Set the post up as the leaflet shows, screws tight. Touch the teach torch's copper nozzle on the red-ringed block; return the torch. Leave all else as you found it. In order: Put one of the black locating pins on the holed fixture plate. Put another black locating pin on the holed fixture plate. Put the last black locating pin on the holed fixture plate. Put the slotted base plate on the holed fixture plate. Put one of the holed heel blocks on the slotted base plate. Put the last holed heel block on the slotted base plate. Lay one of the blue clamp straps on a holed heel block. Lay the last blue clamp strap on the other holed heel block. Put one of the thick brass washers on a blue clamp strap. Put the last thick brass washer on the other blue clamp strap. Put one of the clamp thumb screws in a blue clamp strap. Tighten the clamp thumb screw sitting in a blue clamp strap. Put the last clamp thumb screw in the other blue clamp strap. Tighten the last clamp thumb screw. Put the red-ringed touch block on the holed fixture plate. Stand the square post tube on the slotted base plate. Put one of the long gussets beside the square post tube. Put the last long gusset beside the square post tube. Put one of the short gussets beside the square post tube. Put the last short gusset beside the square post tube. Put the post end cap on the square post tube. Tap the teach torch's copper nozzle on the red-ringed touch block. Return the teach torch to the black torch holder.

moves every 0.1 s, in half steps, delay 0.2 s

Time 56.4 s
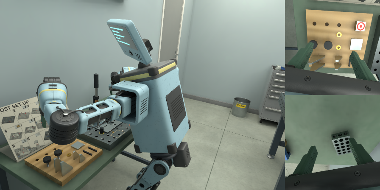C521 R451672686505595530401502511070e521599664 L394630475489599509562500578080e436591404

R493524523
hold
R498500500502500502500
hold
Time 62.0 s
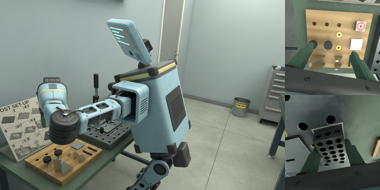C521 R471674601531594483549500587050e512610660 L394630475489599509562500578080e436591404

R500498500
hold
hold
hold
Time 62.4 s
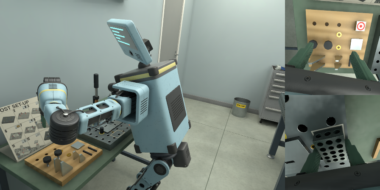C521 R471674601531594483549500587050e512610660 L394630475489599509562500578080e436591404

hold
hold
R500500500500500500512
hold
hold
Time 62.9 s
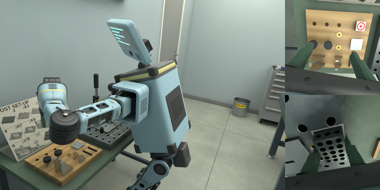C521 R471674601531594483549500587062e512610660 L394630475489599509562500578080e436591404

hold
R502492500 L503502506
R502468502 L512504530
R503444508500498502500 L522506556502502502500
R511424524503496505500 L531510579501504504500
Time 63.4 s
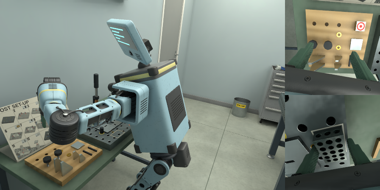C521 R472671601531594483549500587062e512609660 L395630477489599509562500578080e435591406

R520418541505496509504 L538512592501504504497
R528428560506496513500 L539512596504502503500
R534444575508494515503 L539510596504502503500e442498567
R537454582510492516500 L539510596504504503500e443500577
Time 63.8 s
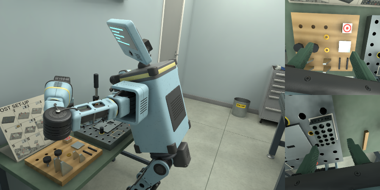C521 R474656608526596486546500589066e522600665 L401632494486599510564501577077e423593417

R538458586510492518503 L539510596503504505500e444506585
R538460586510492518500 L539514596504504503500e449508592
R540460586510494518503 L537512596504504503497e456506599
R539458584509494519500 L533510597504502503500e462504600
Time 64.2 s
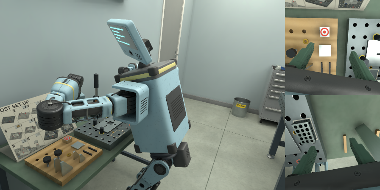C521 R482646626513599494541500591072e545595668 L409635515484598512566501576077e410593436

R539460584507492519503 L525514598504502503500e469506603
R540460586507492519500 L506514600505504505500
R537460582508494517500 L486512599505504505500
R531466567508494515500 L466512596504504503500
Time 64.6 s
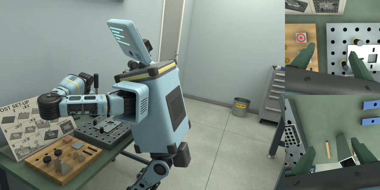C521 R491637645499600500536501593078e568592664 L415637537482597515567501574074e403594458

R521476549507496511500 L453512592504504503500
R511488526503498505500 L445512589503504505500
R501496506500500502503 L441512587505504505497e505500565
R498500500500500500500 L440512584
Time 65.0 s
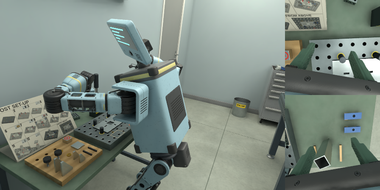C521 R497631658488599504532500595078e579591660 L405641561480596518569501572074e402597476

L440510584505502505500
L441512587505504505500
L439514586503504505500
L442522583503504505500
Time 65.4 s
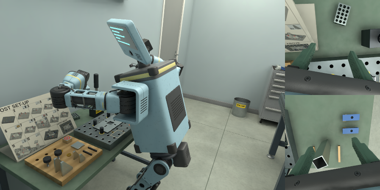C521 R497631658488599504532500595081e578591660 L392643580478595521571501571071e405597492

L447536575506504503500
L457560559e528524560
L468582540504500503500e526534544
L481596518e519546525
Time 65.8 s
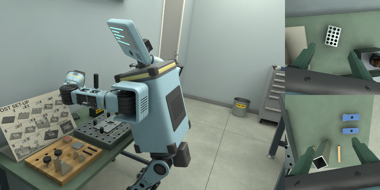C521 R497631658488599504532500595081e578591660 L382650595478595524572500569071e411601508

L491598505e515548510
L496584497
L498560498
L498530498
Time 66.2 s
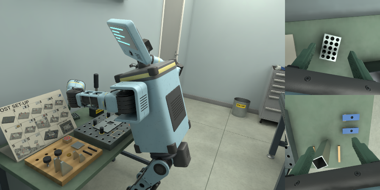C521 R497631658488599504532500595081e578591660 L379672598477594524572500569071e415611512

hold
L500500500
hold
hold
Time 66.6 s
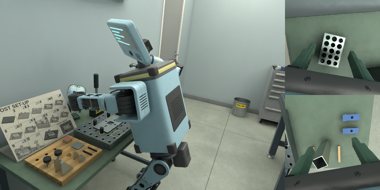C521 R497630658488599504532500595081e578591660 L379676598476594524572500569071e416613513

L500506500500502502500
L498514500500504502500
L500526498
L500532500
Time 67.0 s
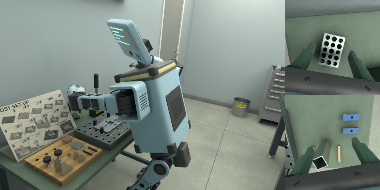C521 R497631658488599504532500595081e578591660 L379677598476594525573501568071e416614513

L500532500
L500524500
hold
L498504500
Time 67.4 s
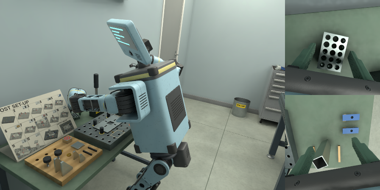C521 R497631658488599504532500595081e578591660 L379683598476594525574501568071e418617514

L498500500500500500460
L500500500500500500460
L500498500500500500460
L500500500500500500460
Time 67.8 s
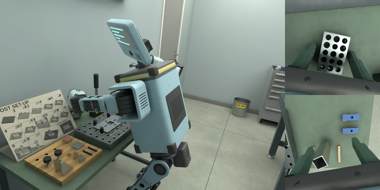C521 R497631658488599504532500595081e578591660 L379684598476594525574501568056e418617514

L500500500500500500490
L500500500500500500490
L500500500500500500490
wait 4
L500490500
L502480498500502500500
L519466495500508502500
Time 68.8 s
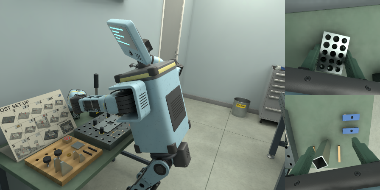C521 R497631658488599504532500595081e578591660 L379684598476594525574501568050e418617514

L542458488500516500500
L568450477500528500500e465476447
L581446467500536500500e464472438
L578442450500540498500e464474428
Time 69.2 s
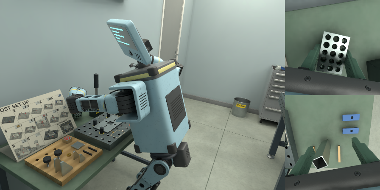C521 R497631658488599504532500595081e578591660 L387676595479594527581502558050e412614506

L560442434500542498500e467474419
L532442418498542498500e469472407
L508444412498540498500e475470406
L499458419500534498500e484478415
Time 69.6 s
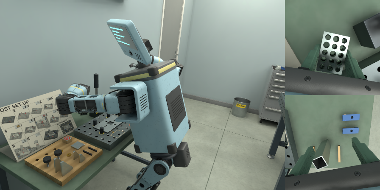C521 R497630658488599504532500595081e578591660 L400663582488594532595501530050e405608488

L496464439500524500500
L497480465500514500500
hold
hold
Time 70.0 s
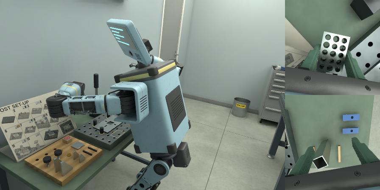C521 R497630658488599504532500595081e578591660 L400656568495594534599501512050e403604473

hold
L500496500 B499500500
B493497500
B481493500
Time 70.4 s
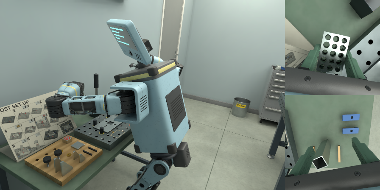C521 R497631658488599504532500595081e579591660 L400657568495594534599501512050e403604473

B467488500
B456484501
B449481501
B445480501
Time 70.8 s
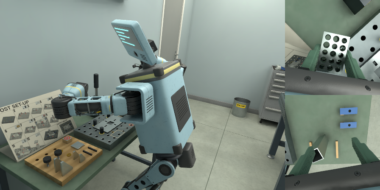C521 R510631657488599504532500595081e592591658 L413657567496594534599500512050e417604472

B446480500
B451481500
B459484500
B469489501
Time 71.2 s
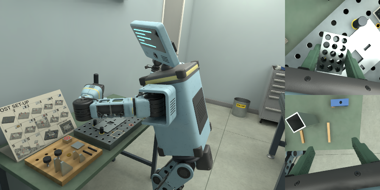C521 R535630654488599504532500595081e617591655 L439656564495594534599501512050e442604469

B482494501
hold
R494502501
hold
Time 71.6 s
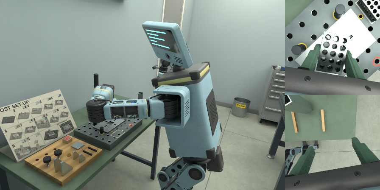C521 R545630652488599504532500595081e626591654 L449656562495594534599501512050e452604467

hold
hold
hold
hold
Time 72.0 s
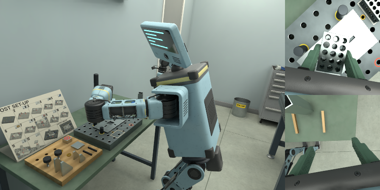C521 R544631652488599504532500595081e626591654 L448656562495594534599501512050e451604467

hold
hold
hold
L515504482500510500500
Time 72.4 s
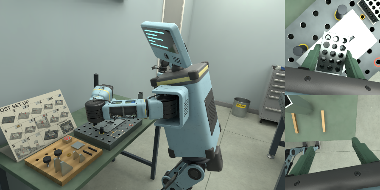C521 R544631653488599504532500595081e626591654 L448656562495594534599501512050e451604467

L528510461500522500500
L538516443500532500500
L548518434500538500500
L552520431500540500500
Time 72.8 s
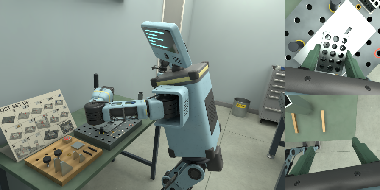C521 R544631653488599504532500595081e626591654 L453659555500594534600501497050e452606460

L552522431500542498500
L550526430500542498500e512504441
L548530434500538500500e513504447
L535534448500528500500e513510461
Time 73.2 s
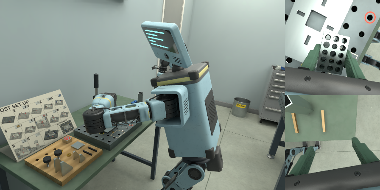C521 R544631653488599504532500595081e626591654 L466666538512594532593501463050e454608446

L523534469500518500500e509512479
L512522486
L503506496
hold
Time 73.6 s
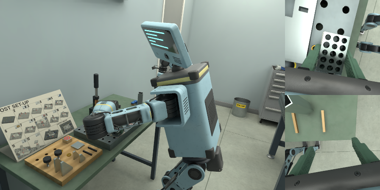C521 R544631653488599504532500595081e626591654 L471672532515594530588501452050e456610440

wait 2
L498500500500500498500
L496504497
L496506497
L498508498
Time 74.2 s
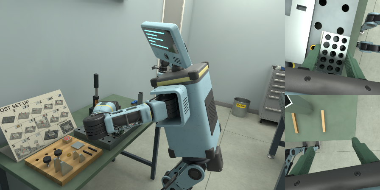C521 R544631653488599504532500595081e626591654 L470672532516594530588500452050e457610440

L500508500
L500498500
hold
hold
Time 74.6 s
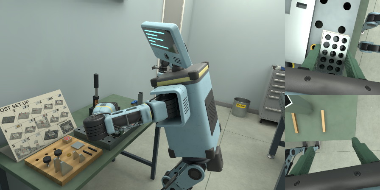C521 R544631652488599504532500595081e626591654 L470673532516594530588501452050e457611440

hold
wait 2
L500500500498500500512
hold
hold
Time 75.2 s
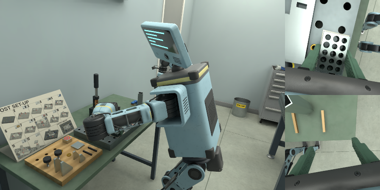C521 R544631652488599504532500595081e626591654 L470673532516594530588500452050e457611440

hold
hold
hold
R500502500500502500496 L500498500
